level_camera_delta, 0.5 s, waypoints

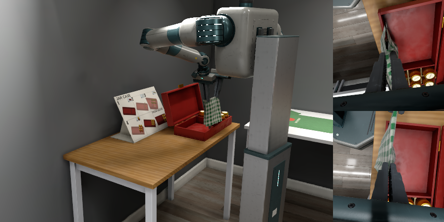R 324 445 2003, -18 95 -24, -81 0 59, 3. L 248 446 1898, 17 96 23, -81 0 59, 10. Base. Camera 700, 0 26 96, 100 -1 0

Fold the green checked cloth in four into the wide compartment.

R528503515501493499497 L534503509501494500496 B500500500
